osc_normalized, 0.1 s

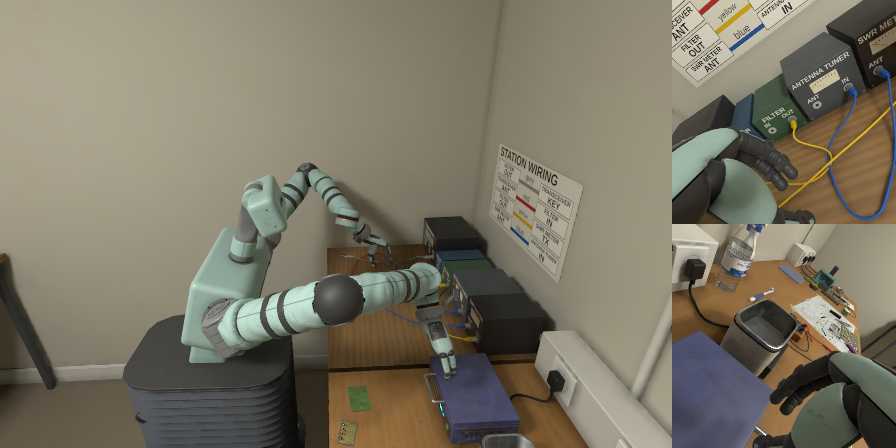R 619 -257 153, 17 0 -98, 0 -100 0, 28, tips 13 18 104, 20 59 106, 6 59 105. L 528 200 161, 6 -16 -99, -96 -29 -1, 28, tips 13 -19 105, 20 -60 105, 6 -60 106. Base. Camera 371 -890 822, 1 91 -42, 100 -3 -4

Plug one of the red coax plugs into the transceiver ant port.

[0.000, 0.000, 0.000, 0.000, 0.000, 0.000, 0.30, 0.000, 0.000, 0.000, 0.000, 0.000, 0.000, 0.000, 0.000, 0.000, -0.048, 0.050, -0.084, -0.005, 0.000, -0.171, 0.30, 0.000, 0.000, 0.000, 0.000, 0.000, 0.000, 0.000, 0.000, 0.000, 0.000, 0.000, 0.000]
